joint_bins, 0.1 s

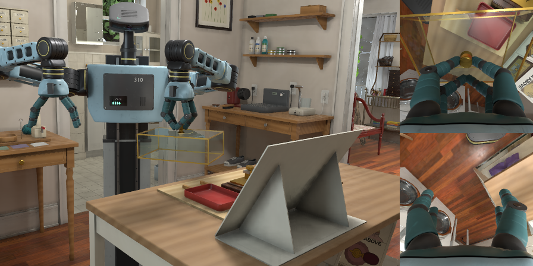R joints 113 57 -96 107 -74 99 145, 447 -235 240, 0 0 -100, 7 100 0, 112, tips 19 -66 131, 19 66 131, -19 66 131, -19 -66 131. L joints 99 25 -80 73 -87 106 102, 545 129 245, 0 1 -100, 60 80 0, 14, tips 19 15 129, 19 -16 131, -19 -4 126, -19 5 126. Torso joints 674. Base. Camera 1703 -63 435, -96 21 -18, 21 98 3

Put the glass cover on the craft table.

128 128 128 128 128 128 128 255 128 128 128 128 128 128 128 128 128 128 128 128 127 117 127 118 126 125 115 1 128 128 128 128 128 128 128 128 128 128 128 128 128 128 128 128
